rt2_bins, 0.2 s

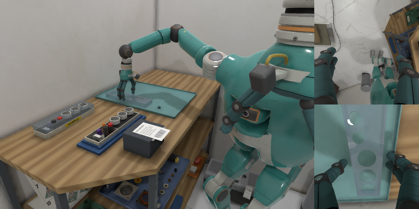R 364 -586 39, 0 0 -100, 87 49 0, 85, tips 0 -52 145, 12 51 147, -12 50 147. L 522 263 288, 0 0 -100, 0 -100 0, 126, tips 0 75 145, 12 -74 147, -12 -74 147. Base. Camera 783 371 462, -49 -76 -42, -85 53 3

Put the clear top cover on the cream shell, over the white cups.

0 127 128 123 128 128 128 82 128 128 128 128 128 128 128 128 128 128 128 128 128 128 128 0 128 128 128 128 128 128 128 128 128 128 128 128
